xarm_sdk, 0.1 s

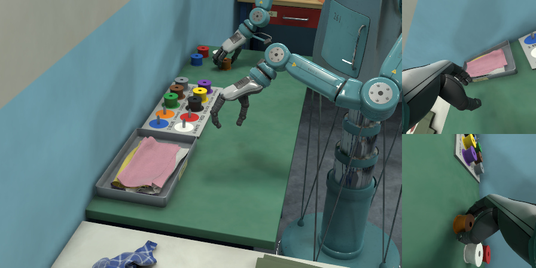R 259 -542 24, 9 -40 -91, 98 21 0, 45, tips 15 15 124, 21 75 125, 4 75 125. L 554 109 148, 13 0 -99, -99 5 -13, 50, tips 15 -15 124, 21 -79 125, 4 -79 125. Base. Camera 1188 1389 917, -34 -80 -49, -92 38 2
right.set_servo_cartesian([259.4, -542.4, 23.8, -180.0, 24.1, 102.2])
right.set_gripper_position(400)
right.move_thumb(15.2, 14.9, 124.5)
right.move_index(21.1, 75.2, 125.5)
right.move_middle(4.4, 75.1, 124.9)
left.set_servo_cartesian([554.3, 108.5, 147.6, -172.3, 0.3, -92.9])
left.set_gripper_position(439)
left.move_thumb(14.6, -14.6, 124.3)
left.move_index(21.2, -79.1, 125.4)
left.move_middle(4.1, -79.3, 125.4)
base.move(0.0, 0.0, 0.0)

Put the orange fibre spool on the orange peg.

right.set_servo_cartesian([259.5, -542.5, 23.8, -180.0, 24.1, 102.2])
right.set_gripper_position(403)
right.move_thumb(15.3, 13.6, 124.4)
right.move_index(21.5, 76.2, 125.4)
right.move_middle(4.4, 71.1, 124.9)
left.set_servo_cartesian([554.6, 108.7, 147.7, -172.3, 0.3, -92.9])
left.set_gripper_position(443)
left.move_thumb(14.7, -14.3, 124.3)
left.move_middle(4.2, -79.2, 125.4)
